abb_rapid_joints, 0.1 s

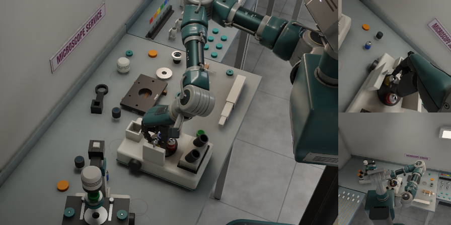R joints 97 28 -109 125 54 -91 118, 455 -25 104, -2 -1 -100, 95 -30 -1, 7, tips 14 31 124, 16 61 125, 7 45 69, -10 42 62, -22 40 56. Torso joints 639. Base. Camera 385 862 1186, 3 -68 -73, -99 -9 5
MoveAbsJ [97.2,28.3,-108.9,125.4,53.7,-91.4,118.2], vmax, fine, tool0;
g_MoveTo 7.0;
Set_thumb [13.5,30.9,123.8];
Set_index [16.4,61.4,124.6];
Set_middle [6.7,44.5,69.1];
Set_ring [-9.9,42.0,61.6];
Set_little [-21.9,40.3,56.3];
Set_torso [639.0];
Set_base [0.0,0.0,0.0];

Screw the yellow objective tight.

MoveAbsJ [97.2,28.3,-108.8,125.4,53.8,-91.4,118.3], vmax, fine, tool0;
g_MoveTo 7.1;
Set_thumb [16.5,28.9,123.3];
Set_index [15.0,64.3,124.6];
Set_middle [6.7,44.5,68.4];
Set_little [-20.9,40.5,55.6];
Set_base [-0.1,-0.1,0.0];
